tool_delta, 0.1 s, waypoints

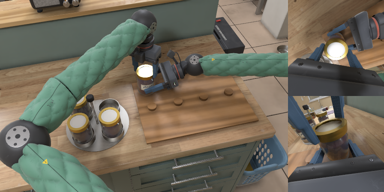R -28 765 737, -95 26 -20, -20 0 98, 72. L -26 696 737, -1 100 0, 88 0 -48, 71. Camera 811, -3 75 66, 100 5 0

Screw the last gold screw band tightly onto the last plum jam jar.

R500500500500500499491 L500500503500500555492
